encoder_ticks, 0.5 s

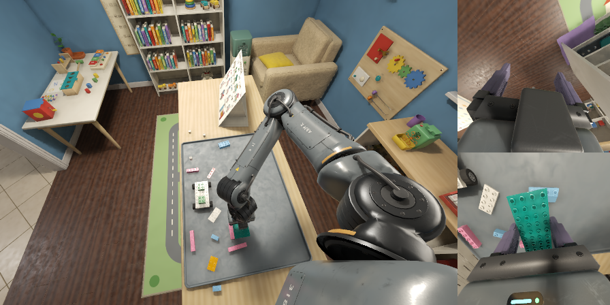R joints 73 45 -117 131 -67 -34 37, 243 -197 84, 0 0 -100, -71 -70 0, 63. L joints -12 109 -51 105 -25 5 101, 207 611 97, 0 0 -100, 0 -100 0, 94. Torso joints 563. Base. Head -55 58. Camera 200 -57 832, 31 -44 -84, -82 -58 0
2882,2558,722,3538,1286,1667,2475,63,1915,3287,1467,3243,1761,2104,3193,94,563,0,0,2048,1423,2704

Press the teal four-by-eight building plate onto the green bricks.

2945,2488,791,3281,1297,1858,2324,53,1915,3288,1467,3244,1761,2104,3194,94,563,0,0,2048,1424,2704
